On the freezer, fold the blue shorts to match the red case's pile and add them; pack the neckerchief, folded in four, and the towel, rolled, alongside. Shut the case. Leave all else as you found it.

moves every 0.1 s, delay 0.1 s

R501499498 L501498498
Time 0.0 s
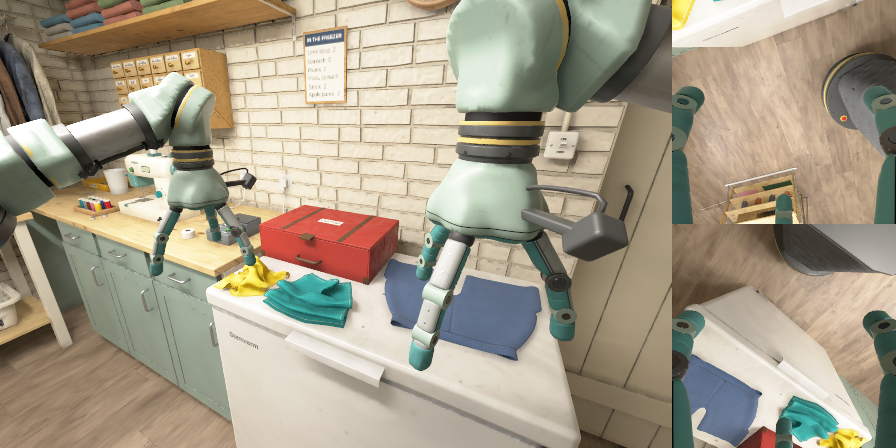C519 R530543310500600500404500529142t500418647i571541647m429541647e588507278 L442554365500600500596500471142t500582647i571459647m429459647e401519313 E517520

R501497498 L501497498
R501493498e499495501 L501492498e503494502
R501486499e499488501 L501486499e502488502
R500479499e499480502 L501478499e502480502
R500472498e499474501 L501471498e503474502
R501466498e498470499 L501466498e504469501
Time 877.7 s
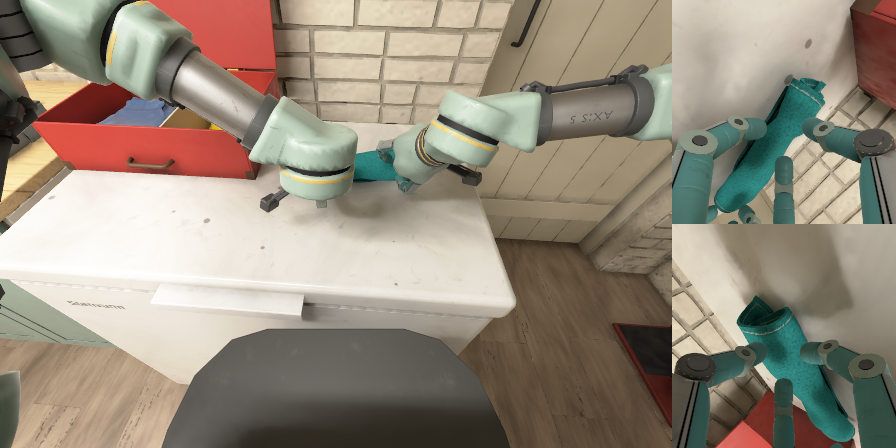C547 R529583365489573567417531453035t500474647i522513646m478512647e601526308 L489583358494569572409466525038t500527647i523486646m477487647e433507315 E500548

R512475480486499498500 L507476500479501497500t500506500i506497500m495497500
R513476478486499498500 L509478500479500497500t500503500i503498500
R514479476487499499500i501500500 L509482501481500498500t500505500i505497500m495497500
R513482476489500499500 L509486501485500498500
R509487482 L507491500490501499500
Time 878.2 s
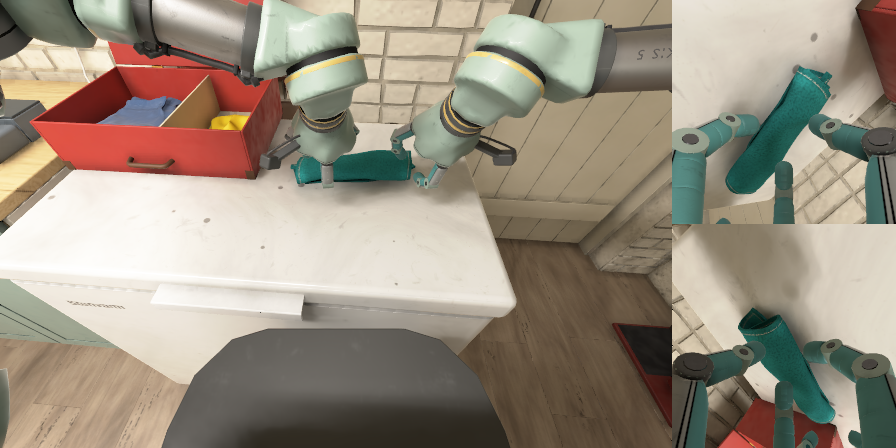C547 R534575356491585553419524447040t500472647i524514646m476514647e605517302 L492575358497586550409477534052t500534647i529483646m470483647e428505313 E500548

hold
hold
hold
hold
R502497496499500500500 L500498500499499500500t500501500i501500500m499500500
R505495492498499500500 L501496501498499500500t500503500i503499500m497499500
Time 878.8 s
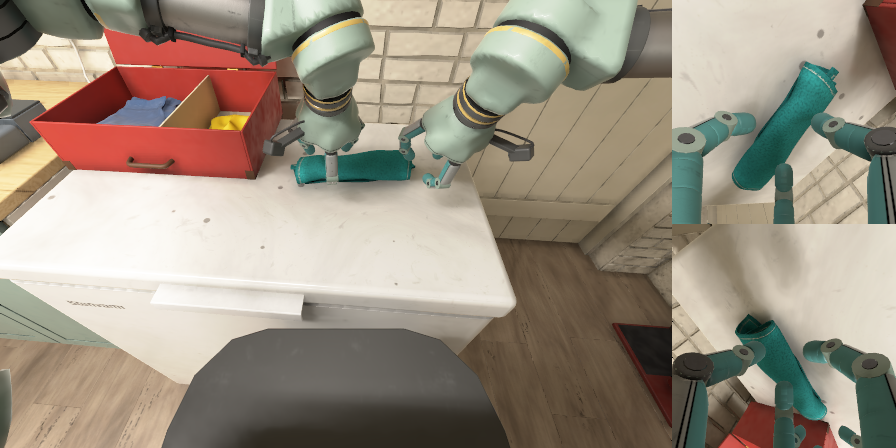C547 R536572353491587549419522446040t500472647i524514646m476514647e607515300 L494573358498590544409480536056t500536647i531482646m469482647e429505313 E500548

R508492486496499499500 L503494503496499500500t500503500
R510490482495499499500 L504493505495499500500t500504500i503498500m497498500
R512489478494499499500 L506494506494499499500t500504500i503498500m497498500
R513489476493499499500 L506494508493499499500t500504500i503498500m497498500
R514489475493499499500 L507495509493499499500t500504500i503498500m497498500
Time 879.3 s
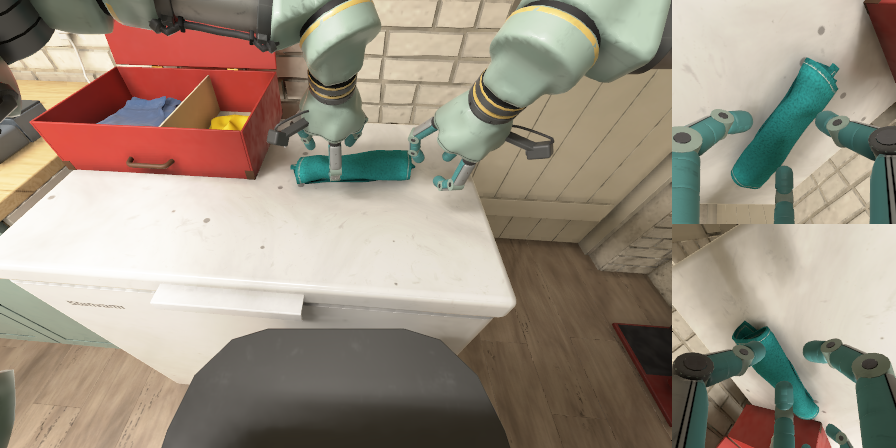C547 R539570348491589544419520444040t500472647i524514646m476514647e610514296 L495572360497592539408482535064t500540647i535480646m465480647e431505313 E500548

R513489474493499499500 L508496510493499499500t500503500i503498500m497498500
R513489474493499499500e511494485 L508497510493499500500t500504500i504498500m496497500
R513490473493498499500e510494485 L508497511492499500500i503498500
R512491473493498499500 L508497513492499500500t500505500i505497500m495497500
R512492473493499499500 L508499514492499499500i503498500m497498500
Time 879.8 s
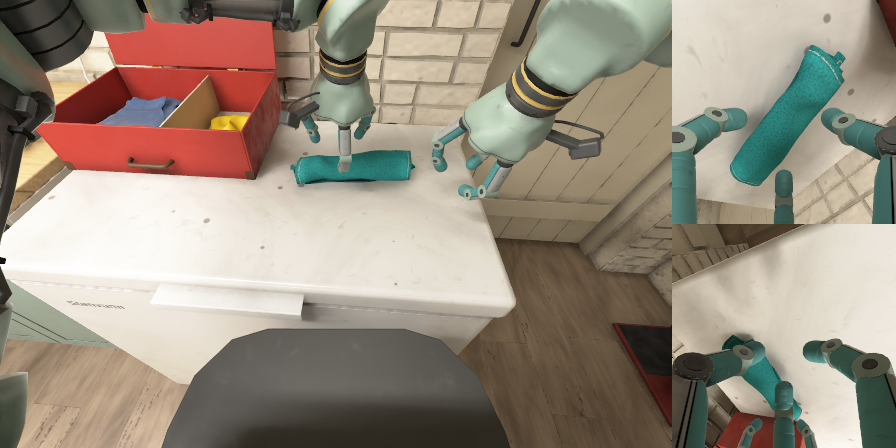C547 R545566337492593535421515441040t500472647i524514646m476514647e615512289 L499571364498596529408487536075t500546647i539478646m461477647e437507315 E500548

R512492473493499499500 L509501516492499499500t500506500i505497500m495497500
R512492472494500499500 L509502518491500499500t500503500m497498500
R511492471494500499500 L510504521490500499500t500506500i506496500m494497500
R511493471494500499500 L511505522490500499500t500503500i504498500m496498500
R510494471494500499500 L510507521491500499500t500507500i506496500m494497500
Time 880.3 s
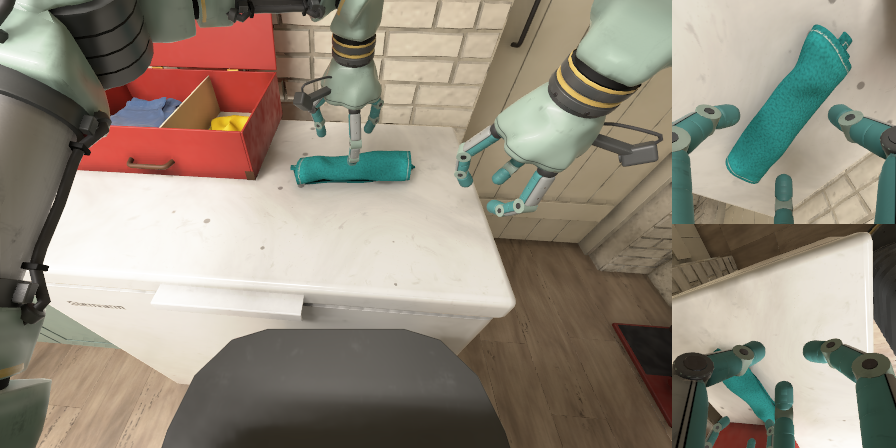C547 R551564326492596526421510439040t500472647i524514646m476514647e619511283 L503572371498599516407492536088t500552647i545474646m455474647e448512318 E500548

R509495471494500499500 L508508518491500499500t500504500i503498500m497498500
R508495471494500499500 L504509514492500499500t500506500i505497500m495497500
R507495470495500499500 L502509509494500499500t500503500m497498500
R506496471495500499500 L500510505496500499500t500504500i504498500m496498500
R505496473496500499500 L499510503
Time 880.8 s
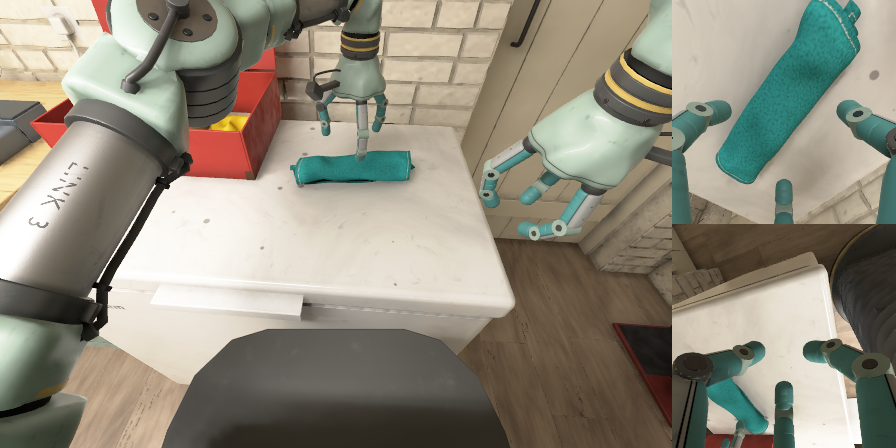C547 R555562314493598518421506439040t500472647i524514646m476514647e623512277 L506576378499600503407498537103t500560647i552470647m449470647e464522319 E500548

R503497477496500499500e504499491 L499510501498500500500t500503500i502499500m498499500
R502498482 L499508500
R501498488 L499506498m499499500
hold
hold
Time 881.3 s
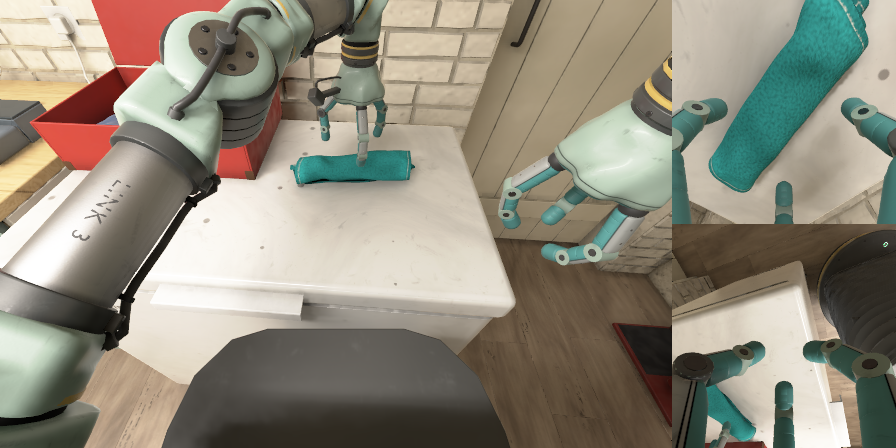C547 R557561306494599514422504438040t500472647i524514646m476514647e625511273 L506580380500600500407500537109t500563647i554469647m446469647e470527319 E500548

hold
hold
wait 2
L497499496
hold
hold
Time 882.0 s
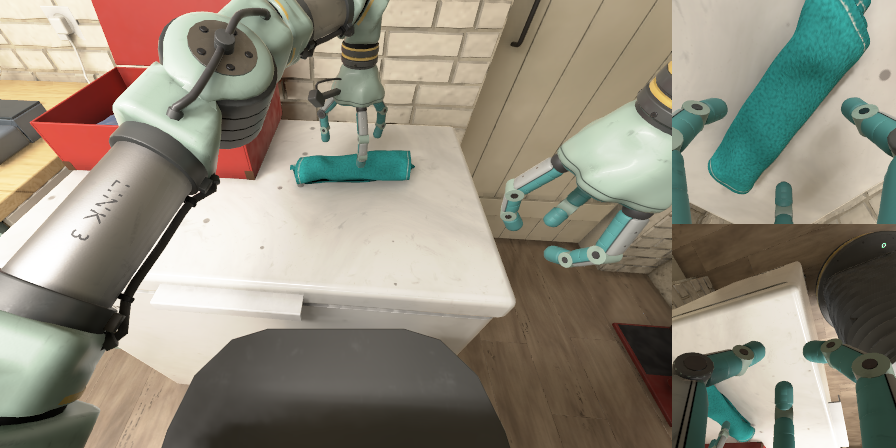C547 R557561305494599514422504438040t500472647i524514646m476514647e625511273 L506580380500600500407500537110t500563647i554469647m446469647e469527319 E500548

hold
hold
L499501498500501500500i501499500m499499500
L499504499500502500500t500503500i503498500m497499500
L499509500500504500500
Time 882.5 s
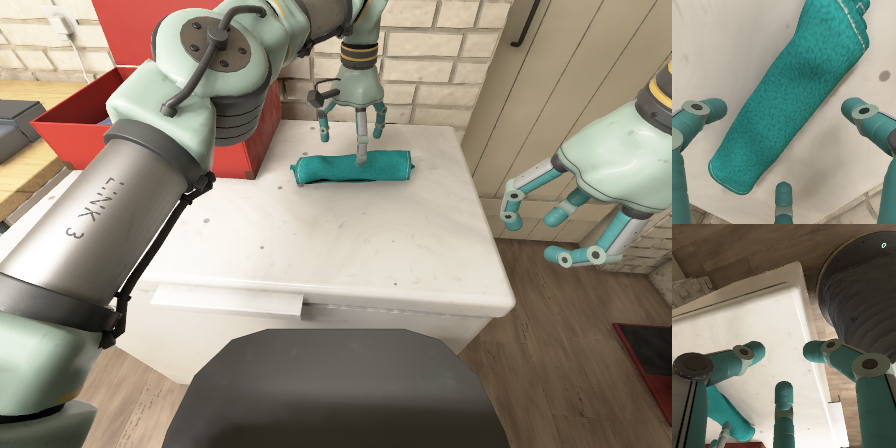C547 R557561305494599514422504438040t500472647i524514646m476514647e625511273 L506580379500600500407500537110t500563647i554468647m446468647e468526320 E500548

L499512501500506500500i503499500m497499500
L499515501
L499517499500504499500
L499518498
L498517498
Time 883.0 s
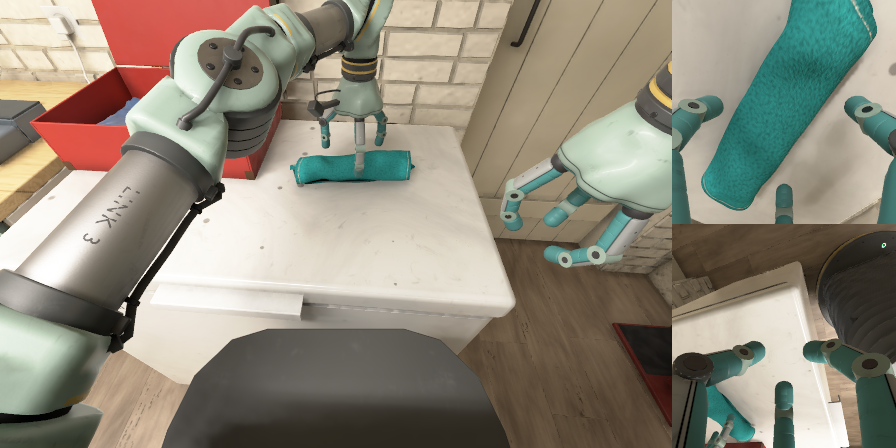C547 R557561305494599514422504438040t500472647i524514646m476514647e625511273 L506586381500600500410500543116t500566647i557467647m442467647e470530320 E500548

L498517497500501500500
L498516497
L499513497
L499510498
hold
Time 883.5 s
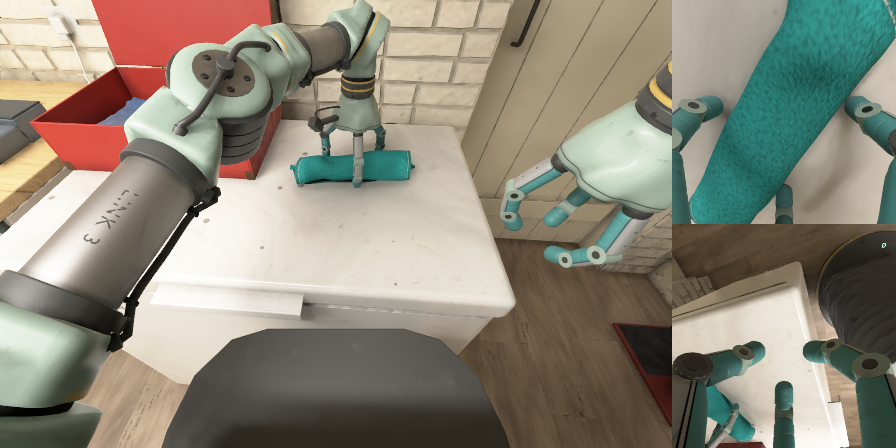C547 R557561305494599514422504438040t500472647i524514646m476514647e625511273 L507593381500600500410500544116t500566647i557467647m442467647e467533321 E500548

L498502498
hold
Lt500498500i498501500m502501500
L498499497t500494500i495503501m504502501
Lt500496500i497501500m502501500
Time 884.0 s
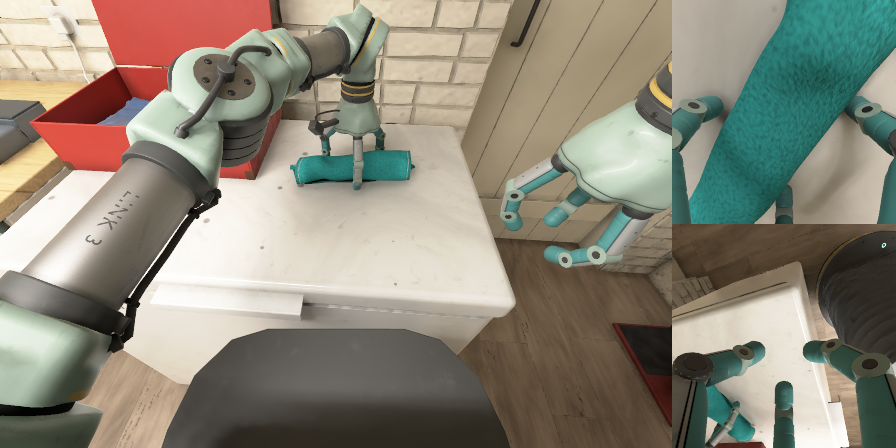C547 R557561305494599514422504438040t500472647i524514646m476514647e625511273 L506594381500600500410500544115t500565647i557468647m443467647e467534322 E500548

Li496502500m504502500
L499499496t500488500i484509500m517509500
Lt500499500i497502500m503501500
Lt500489500i484509499m515508499
Lt500506499i508495499m492496499
